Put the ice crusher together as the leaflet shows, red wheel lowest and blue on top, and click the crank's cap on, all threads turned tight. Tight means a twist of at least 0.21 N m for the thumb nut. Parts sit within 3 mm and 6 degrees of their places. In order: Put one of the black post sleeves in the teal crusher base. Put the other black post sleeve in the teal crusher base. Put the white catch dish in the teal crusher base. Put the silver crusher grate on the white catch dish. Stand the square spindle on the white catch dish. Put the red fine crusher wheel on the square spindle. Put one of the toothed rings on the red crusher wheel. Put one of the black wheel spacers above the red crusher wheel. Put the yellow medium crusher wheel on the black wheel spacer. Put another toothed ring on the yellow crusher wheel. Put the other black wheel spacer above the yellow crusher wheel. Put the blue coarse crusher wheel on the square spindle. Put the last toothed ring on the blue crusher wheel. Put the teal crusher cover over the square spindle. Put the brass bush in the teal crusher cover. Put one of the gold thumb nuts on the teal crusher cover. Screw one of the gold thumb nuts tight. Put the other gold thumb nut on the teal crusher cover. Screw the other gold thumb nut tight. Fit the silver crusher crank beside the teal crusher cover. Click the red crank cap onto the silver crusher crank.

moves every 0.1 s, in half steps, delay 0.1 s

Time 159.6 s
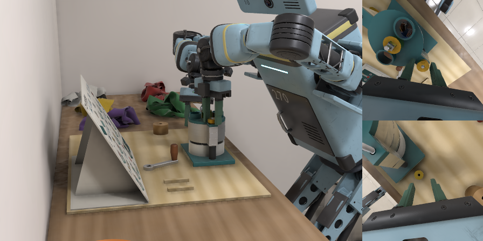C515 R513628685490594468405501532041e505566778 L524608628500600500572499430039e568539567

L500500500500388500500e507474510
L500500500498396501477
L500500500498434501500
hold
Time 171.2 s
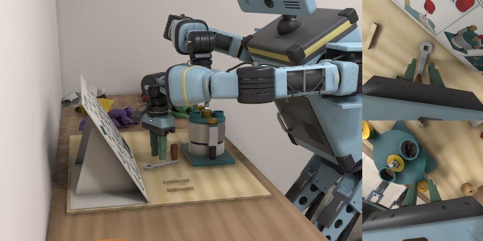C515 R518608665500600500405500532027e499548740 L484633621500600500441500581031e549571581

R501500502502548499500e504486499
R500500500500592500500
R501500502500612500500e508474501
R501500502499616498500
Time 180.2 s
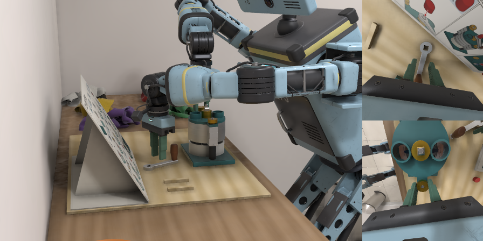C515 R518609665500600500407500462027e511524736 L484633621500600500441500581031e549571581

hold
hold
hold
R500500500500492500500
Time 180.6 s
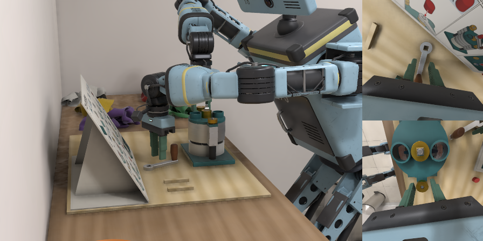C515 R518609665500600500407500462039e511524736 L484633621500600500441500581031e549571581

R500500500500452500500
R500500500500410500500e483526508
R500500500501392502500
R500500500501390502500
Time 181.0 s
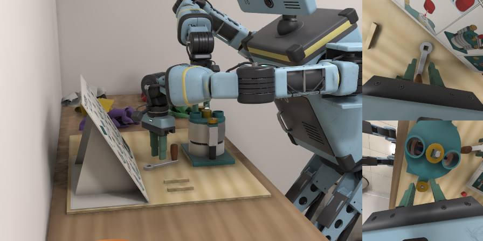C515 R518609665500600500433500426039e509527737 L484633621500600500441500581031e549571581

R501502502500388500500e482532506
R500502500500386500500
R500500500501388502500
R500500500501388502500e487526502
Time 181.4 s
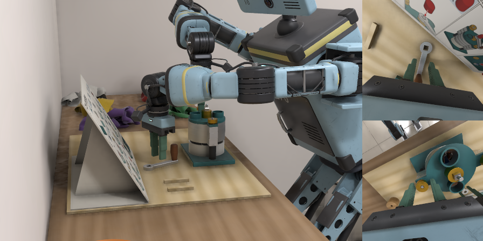C515 R518609665500600500511500401039e505534739 L484633621500600500441500581031e549571580

R500500500500388500500
R500500500502388499500e488526504
R498500501501388502500
R500500500501388502500e493518500
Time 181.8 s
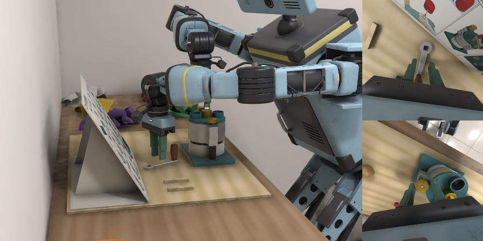C515 R518609665500600500581500442039e502540740 L484633621500600500441500581031e549571580

R500502500500388500500
R500500500500388500500
R500500500501386502500e493520498
R500500500501386502500
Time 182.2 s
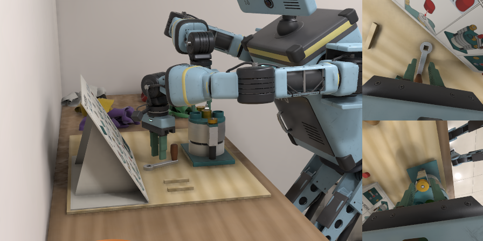C515 R518609665500600500597500522039e500546740 L484633621500600500441500581031e549571580

R500500500500388500500e494518499
R500502500500388500500
R500500500500388500500
R500502500501388502500e494520499
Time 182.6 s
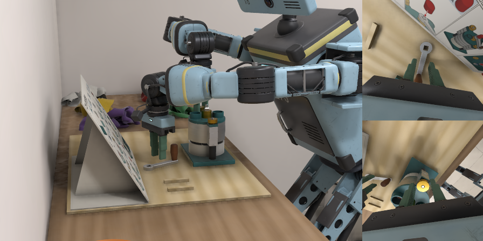C515 R518609665500600500547500588039e499550740 L484632621500600500441500581031e549571581

R500500500501388502500
R500500500500388500500e497512500
R500500500500388500500
R500500500500386500500
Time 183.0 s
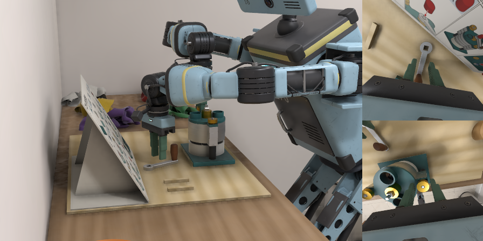C515 R518609665500600500466500594039e498554739 L484632621500600500441500581031e549571581

R500500500500386500500e497514500
R500500500500396500477
R500500500500436500500
R500500500500476500500
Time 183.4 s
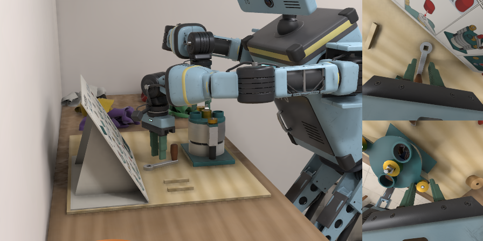C515 R518609665500600500410500543029e497557739 L484633621500600500441500581031e549570581

hold
R500500500500508500500
R500500500500550500500
R500500500500594500500e502486503
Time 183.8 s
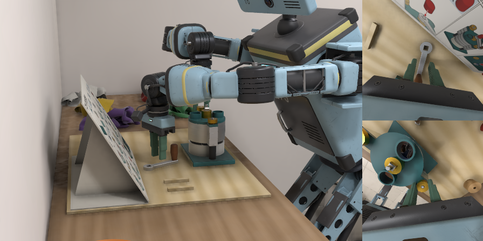C515 R518609665500600500411500545027e497558739 L484633621500600500441500581031e549571581

R500500500500614500500
R500500500500618500500e504480502
R500500500500618500500
R500500500500618500500e506478498
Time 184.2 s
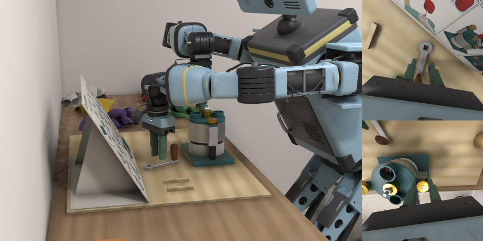C515 R518609665500600500474500597027e498555739 L484632621500600500441500581031e549571581

R500500500500618500500
R502500499500618500500e506478501
R502500499500618500500
R502500499500618500500e506478501
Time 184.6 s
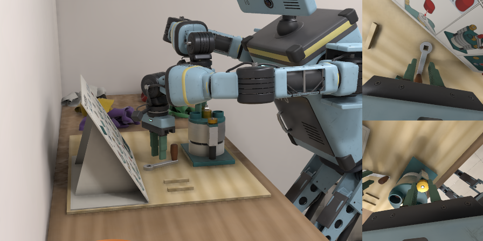C515 R518609665500600500559500581027e499550740 L484632621500600500441500581031e549571580

R500500497500618500500
R500500497498618501500e507478500
R500500497498618501500e509476498
R500500497497618500500e510474500
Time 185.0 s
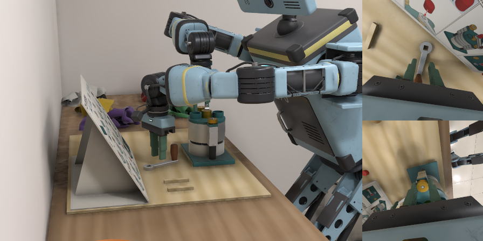C515 R518609665500600501600500506027e500546740 L484633621500600500441500581031e549571581

R500500497498618501500
R499500498498618501500e510474500
R499500498498618501500
R499500498498618501500e513470498
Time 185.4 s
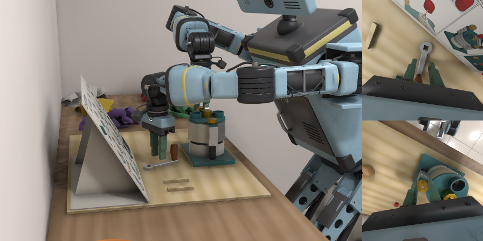C515 R518609665500600501568500426027e502540739 L484632621500600500441500581031e549571581

R499500498498618501500
R499500498498618501500e516468495
R499500498498618501500
R499500498498618501500e518468494
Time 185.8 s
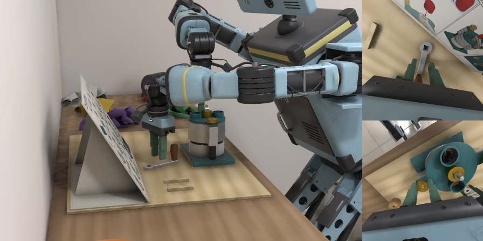C515 R518609665500600501486501401027e505534739 L484633621500600500441500581031e549571581

R499500498498618501500
R499500498498610501500e521466494
R499500498498568501500
R499500498498524501500
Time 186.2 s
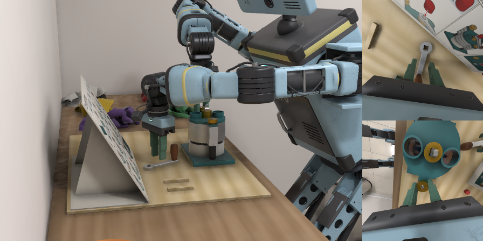C515 R518609665500600501418501443027e509527737 L484633621500600500441500581031e549571581

hold
hold
R499500498498500501512
hold
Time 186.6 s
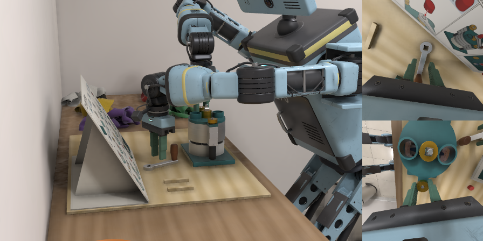C515 R518609665500600501416501446027e510526737 L484633621500600500441500581031e549571581

hold
hold
R500500500500492500500
R500500500500452500500
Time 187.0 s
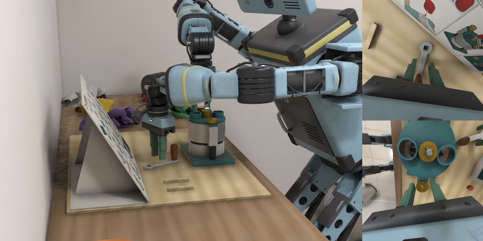C515 R518609665500600500416500446039e510526737 L484633621500600500441500581031e549571580

R500500500500410500500e485524506
R500500503500392500500
R501500502501388502500
R500502500501388502500e485528504
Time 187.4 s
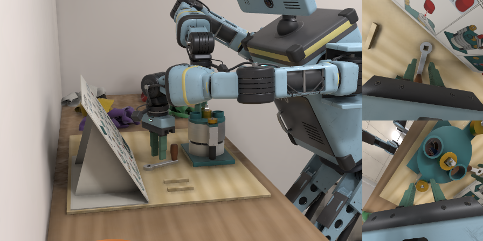C515 R518609665500600500466500406039e507531738 L484633621500600500441500581031e549571580

R499500498500388500500
R500500500500388500500e487528502
R500500500501386502500
R500500500501388502500e488526501
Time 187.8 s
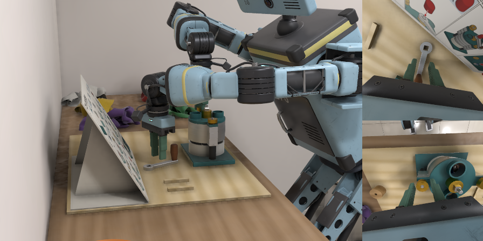C515 R518609665500600500548500412039e504538739 L484632621500600500441500581031e549571580

R500502500500388500500e491522502
R500500500502388499500
R500500500501388502500
R500500500501388502500e492524499
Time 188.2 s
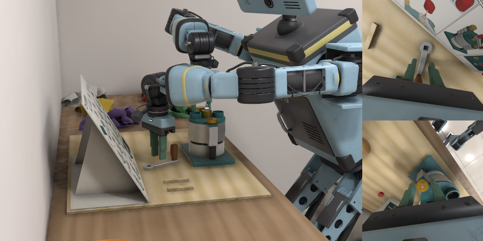C515 R518609665500600500598500478039e501543740 L484633621500600500441500581031e549571580

R500500500500388500500e494518499
R500500500500388500500
R500500500500388500500e494518499
R500502500501388502500
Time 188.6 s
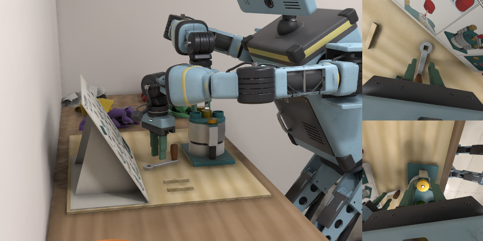C515 R518609665500600500581500558039e499548740 L484633621500600500441500581031e549571580

R500500500501386502500
R501502502500386500500e496518501
R500500500500388500500
R500500500500388500500
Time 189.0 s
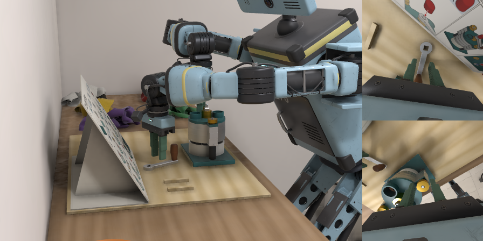C515 R518609665500600500510500600039e498552740 L484633621500600500441500581031e549571581

R500500500500388500500e497512500
R498502501501388502500
R500500500500388500500
R502500499500388500500e496520498
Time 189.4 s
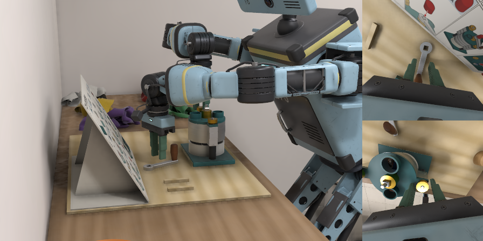C515 R518609665500600500432500573039e498556739 L484632621500600500441500581031e549570581

R500500500500396500477
R500500500500436500500
R500500500500476500500
hold
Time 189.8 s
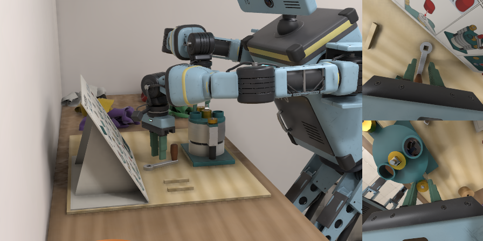C515 R518609665500600500402500522027e497559739 L484633621500600500441500581031e549571581

R500500500500508500500e500492500
R500500500500548500500e502486503
R500500500500590500500
R500500500500608500500
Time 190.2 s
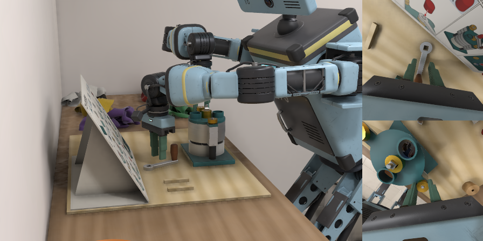C515 R518609665500600500410500544027e497558739 L484633621500600500441500581031e549571581

R500500500500610500500e504480502
R500500500500612500500
R500500500500614500500
R500500500498612501500e504484502
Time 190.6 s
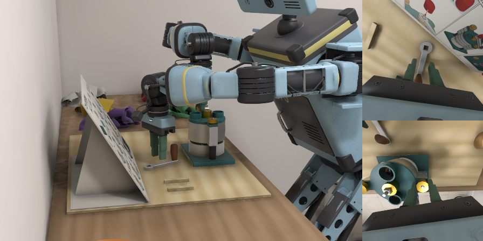C515 R518609665500600500473500596027e498555739 L484633621500600500441500581031e549571581

R500498500498612501500
R500498500500612500500e506478501
R499498498500612500500
R499498498498612501500e506480501
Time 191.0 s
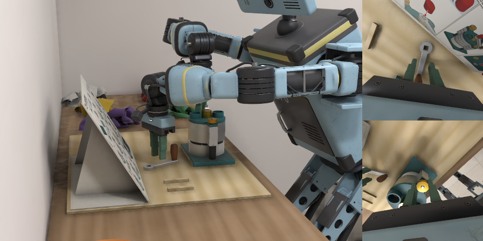C515 R518609665500600500553500585027e499551740 L484632621500600500441500581031e549571580

R499498498498612501500
R499498498498612501500e507478500
R499498498498612501500
R499498498498612501500e510472500
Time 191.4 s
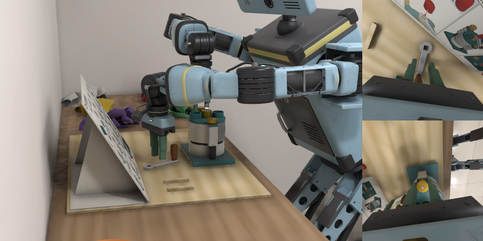C515 R518609665500600500599500517027e500547740 L484633621500600500441500581031e549571581

R499498498498612501500
R499498498498612501500e510474500
R499498498498612501500
R499498498498612501500e512472499
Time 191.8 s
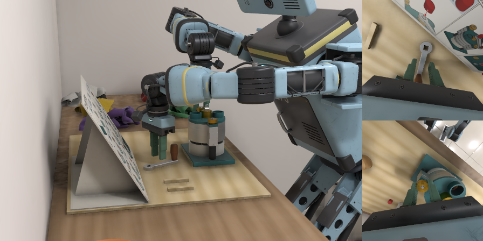C515 R518609665500600501578500438027e502542739 L484633621500600500441500581031e549571580

R499498498498612501500
R499498498498612501500e513470498
R499498498498612501500
R499498498498612501500e516468495
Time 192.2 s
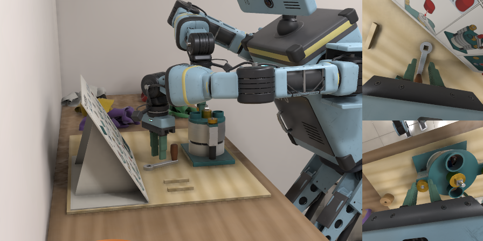C515 R518609665500600501505501400027e504536739 L484632621500600500441500581031e549571580

R499498498498612501500
R499498498498612501500e519466496
R499498498498604501500
R499498498498566501500
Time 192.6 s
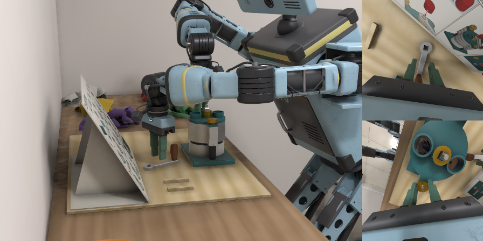C515 R518609665500600501430501429027e507530738 L484633621500600500441500581031e549571581

R499498498498524501500
hold
hold
R499498498498500501512
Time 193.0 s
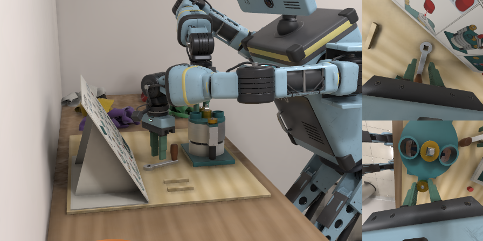C515 R518609665500600501417501444027e509528737 L484633621500600500441500581031e549571581

hold
hold
hold
R501500502500474500500
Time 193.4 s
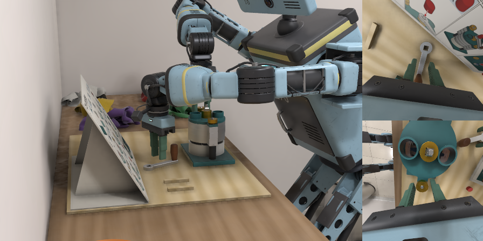C515 R518609665500600500417500444039e509528737 L484633621500600500441500581031e549571581

R500500500500430500500e490518503
R500502500500398500500
R500500500501388502500e484530505
R501500502501388502500
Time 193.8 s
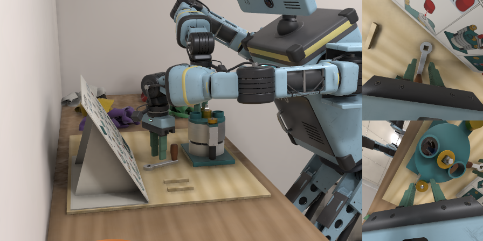C515 R518609665500600500459500409039e507531738 L484633621500600500441500581031e549571581

R500500500500388500500e485530504
R500502500502388499500
R500502500501388502500e488524501
R500500500500388500500
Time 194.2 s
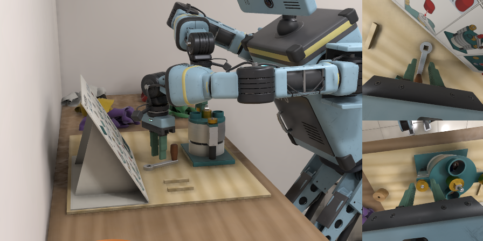C515 R518609665500600500541500409039e503538739 L484633621500600500441500581031e549571580

R500500500500388500500e491522502
R500502500501388502500
R500500500501388502500
R500500500500388500500e493520500
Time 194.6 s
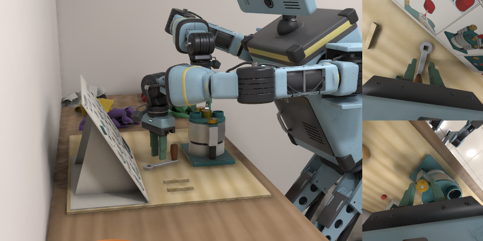C515 R518609665500600500596500470039e501543740 L484633621500600500441500581031e549571581

R500500500500388500500
R500500500501388502500
R500502500501386502500e494518499
R500500500500388500500
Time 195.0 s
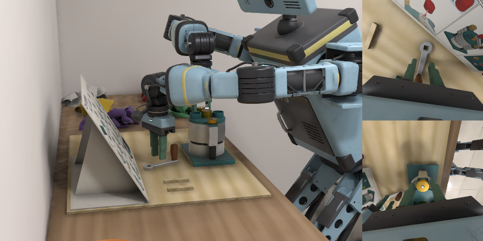C515 R518609665500600500586500552039e499548740 L484633621500600500441500581031e549571581

R500500500500388500500
R498500501500388500500e496518498
R500500500500388500500
R500500500501388502500e496516498
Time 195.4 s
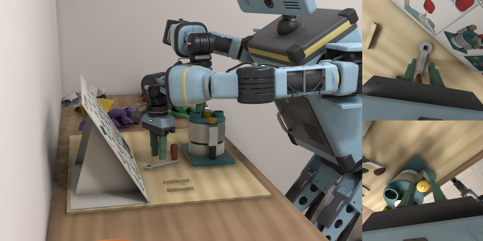C515 R518609665500600500518500598039e498552740 L484633621500600500441500581031e549571581

R500500500501388502500
R500500500500386500500e497514500
R500500500500388500500
R500500500500388500500e497514500
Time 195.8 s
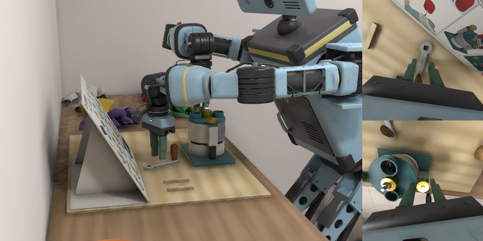C515 R518609665500600500438500579039e497556739 L484633621500600500441500581031e549571580

R500502500500386500500
R500500500500412500477
R501500502500458500500
hold
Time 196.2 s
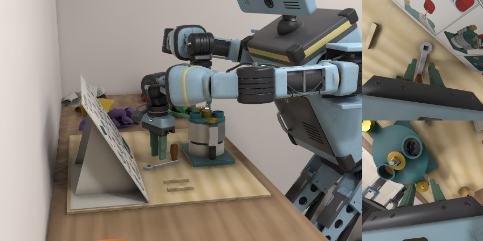C515 R518609665500600500402500520030e497560739 L484633621500600500441500581031e549571580

hold
hold
hold
R500500500500528500500e500490500
R500500500500574500500
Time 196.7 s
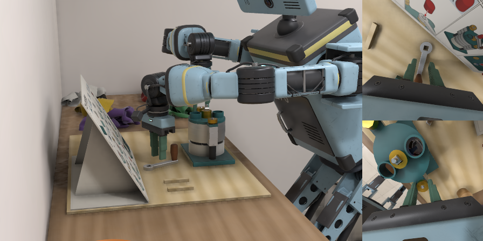C515 R518609665500600500402500521027e497560739 L484633621500600500441500581031e549571580

R500500500500606500500e502484503
R500500500500616500500
R500500500500618500500e504480502
R500500500500618500500
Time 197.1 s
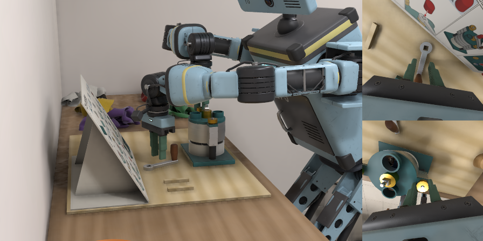C515 R518609665500600500445500584027e497557739 L484633621500600500441500581031e549570581

R500500500500620500500
R500500500500620500500e504480505
R500500500500618500500
R499500498498618501500e505478504
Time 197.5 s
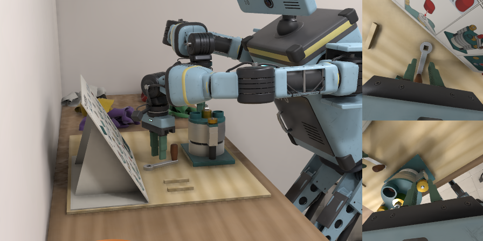C515 R518609665500600500531500595027e498553739 L484632621500600500441500581031e549571580

R499500498498620501500
R499500498498618501500e505480504
R499500498498618501500e508472501
R499500498498618501500
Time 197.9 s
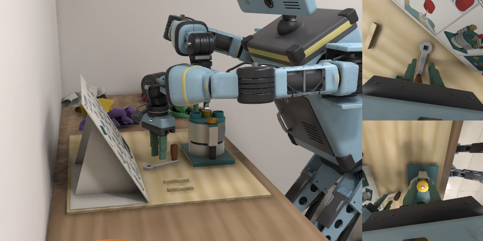C515 R518609665500600501593500536027e499549740 L484633621500600500441500581031e549571581

R499500498498620501500
R499500498498618501500e508476501
R499500498498618501500
R499500498498620501500e512472499
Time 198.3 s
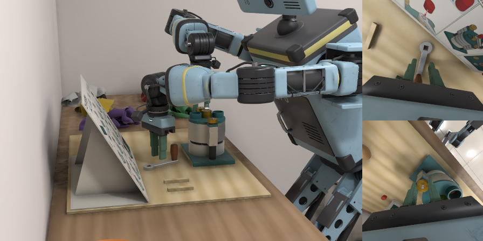C515 R518609665500600501587500450027e501543739 L484633621500600500441500581031e549571581

R499500498498620501500
R499500498498620501500e513470498
R499500498498618501500
R499500498498618501500e515468496
